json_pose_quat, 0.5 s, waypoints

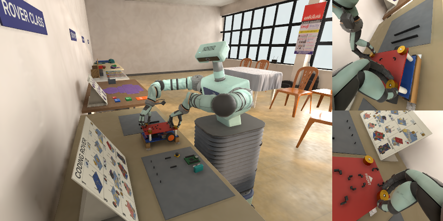R 582 -41 103, -1 -1 -100, 88 48 -1, 23, tips 12 22 104, 20 57 105, 5 58 105. L 423 53 102, -2 1 -100, -80 60 2, 17, tips 14 -24 104, 20 -54 105, 5 -55 105. Base. Camera 793 930 560, -31 -88 -35, -94 34 -1
{"right": {"position": [0.582, -0.041, 0.103], "rotation": [0.002, -0.510, -0.860, 0.006], "gripper": 0.023, "thumb": [0.012, 0.022, 0.104], "index": [0.020, 0.057, 0.105], "middle": [0.005, 0.058, 0.105]}, "left": {"position": [0.423, 0.053, 0.102], "rotation": [0.005, 0.446, -0.895, -0.007], "gripper": 0.017, "thumb": [0.014, -0.024, 0.104], "index": [0.020, -0.054, 0.105], "middle": [0.005, -0.055, 0.105]}, "base": [0.000, 0.000, 0.000]}

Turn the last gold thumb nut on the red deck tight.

{"right": {"position": [0.582, -0.042, 0.104], "rotation": [-0.001, -0.005, -1.000, 0.003], "gripper": 0.025, "thumb": [0.012, 0.022, 0.103], "middle": [0.005, 0.059, 0.105]}, "left": {"position": [0.425, 0.052, 0.102], "rotation": [0.002, -0.072, -0.997, -0.005], "gripper": 0.002, "thumb": [0.014, -0.035, 0.101], "index": [0.020, -0.048, 0.104], "middle": [0.005, -0.050, 0.103]}, "base": [0.000, -0.001, 0.000]}
